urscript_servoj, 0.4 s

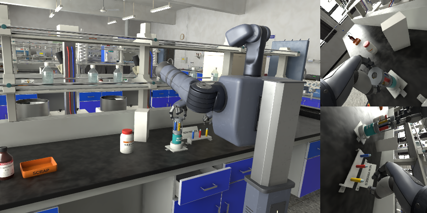R joints 60 52 -70 98 73 -39 -51, 615 -189 929, 57 -9 -82, 15 99 0, 13, tips 15 27 124, 15 66 125, 6 44 75, -10 40 66, -21 39 60. L joints 106 8 -114 85 91 -103 152, 537 81 1002, 0 0 -100, -17 -99 0, 55, tips 14 -12 125, 23 -81 126, 5 -81 126, -10 -43 56, -22 -41 51. Torso joints 715. Base. Camera -737 733 1372, 90 -37 -21, -37 -93 5
servoj([1.0507, 0.9122, -1.2272, 1.7138, 1.2671, -0.6819, -0.8835]) # right
rq_move(221) # right
set_thumb([0.015, 0.027, 0.124]) # right
set_index([0.015, 0.066, 0.125]) # right
set_middle([0.006, 0.044, 0.075]) # right
set_ring([-0.010, 0.040, 0.066]) # right
set_little([-0.021, 0.039, 0.060]) # right
servoj([1.8447, 0.1329, -1.9983, 1.4832, 1.5904, -1.7950, 2.6548]) # left
rq_move(110) # left
set_thumb([0.014, -0.012, 0.125]) # left
set_index([0.023, -0.081, 0.126]) # left
set_middle([0.005, -0.081, 0.126]) # left
set_ring([-0.010, -0.043, 0.056]) # left
set_little([-0.022, -0.041, 0.051]) # left
set_torso([0.715])
set_base([0.000, 0.000, 0.0000])

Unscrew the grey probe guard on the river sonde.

servoj([1.0499, 0.9116, -1.2276, 1.7140, 1.2651, -0.6813, -0.8823]) # right
rq_move(222) # right
set_index([0.015, 0.066, 0.126]) # right
set_ring([-0.010, 0.040, 0.065]) # right
servoj([1.8745, 0.1763, -2.0099, 1.5995, 1.4893, -1.7140, 2.5132]) # left
rq_move(82) # left
set_thumb([0.015, -0.007, 0.125]) # left
set_index([0.023, -0.087, 0.126]) # left
set_middle([0.006, -0.087, 0.126]) # left
set_ring([-0.010, -0.043, 0.060]) # left
set_little([-0.022, -0.040, 0.054]) # left
set_base([0.000, 0.000, 0.0002])
